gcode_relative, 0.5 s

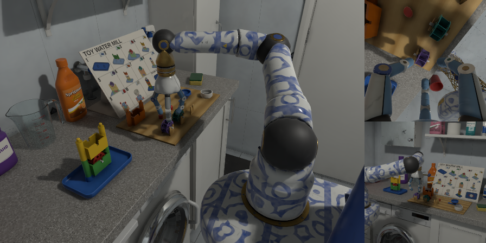R 457 -204 96, -1 0 -100, -100 6 1, 55, tips 0 -36 147, 31 18 146, -31 17 146. Base. Camera 74 485 559, 37 -76 -54, -91 -42 -2

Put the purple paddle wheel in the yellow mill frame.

G91 G1 X-1.4 Y-0.2 Z-27.4 A0.0 B0.0 C0.0 S55.6
